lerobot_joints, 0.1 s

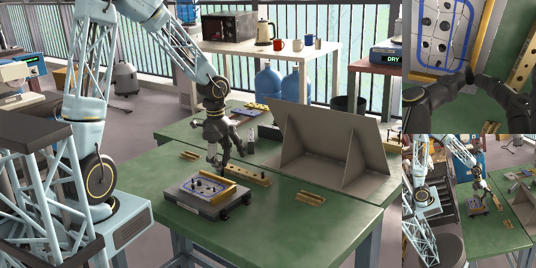R joints -2 15 -19 130 10 33 -26, 528 -122 126, 4 0 -100, 100 3 4, 9, tips 0 -16 175, 30 102 174, 0 16 177, -30 96 176. Torso joints 492. Camera -524 -843 767, 74 56 -38, 57 -82 -9
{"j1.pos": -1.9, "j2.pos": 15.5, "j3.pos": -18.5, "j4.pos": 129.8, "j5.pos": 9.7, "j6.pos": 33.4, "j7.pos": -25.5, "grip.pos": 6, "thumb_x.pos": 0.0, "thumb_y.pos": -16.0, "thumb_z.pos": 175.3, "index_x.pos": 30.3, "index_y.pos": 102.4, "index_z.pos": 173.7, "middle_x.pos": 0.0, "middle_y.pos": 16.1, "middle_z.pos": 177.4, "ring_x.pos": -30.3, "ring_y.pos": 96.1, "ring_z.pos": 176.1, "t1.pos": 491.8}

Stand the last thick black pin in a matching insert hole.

{"j1.pos": -2.9, "j2.pos": 12.9, "j3.pos": -18.9, "j4.pos": 134.9, "j5.pos": 9.1, "j6.pos": 31.4, "j7.pos": -23.3, "grip.pos": 0, "thumb_x.pos": 0.0, "thumb_y.pos": -2.8, "thumb_z.pos": 169.3, "index_x.pos": 30.3, "index_y.pos": 107.5, "index_z.pos": 170.3, "middle_x.pos": 0.0, "middle_y.pos": -4.8, "middle_z.pos": 168.5, "ring_x.pos": -30.3, "ring_y.pos": 96.0, "ring_z.pos": 176.2, "t1.pos": 491.8}
